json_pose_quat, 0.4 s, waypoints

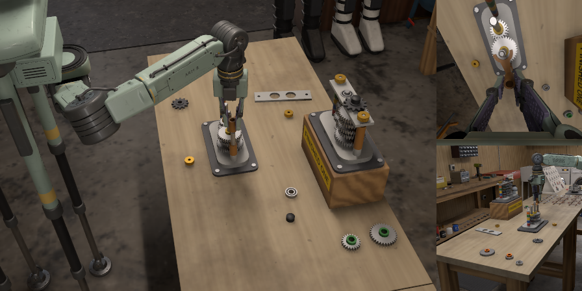R 639 -186 165, 0 0 -100, 96 -27 1, 18. Base. Camera 438 -1233 1054, 11 73 -68, 98 -19 -4
{"arm": {"position": [0.639, -0.186, 0.165], "rotation": [0.003, 0.798, 0.603, 0.001], "gripper": 0.018}, "base": [0.000, 0.000, 0.000]}

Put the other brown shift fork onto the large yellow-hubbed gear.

{"arm": {"position": [0.639, -0.186, 0.123], "rotation": [0.003, 0.797, 0.604, 0.001], "gripper": 0.009}}
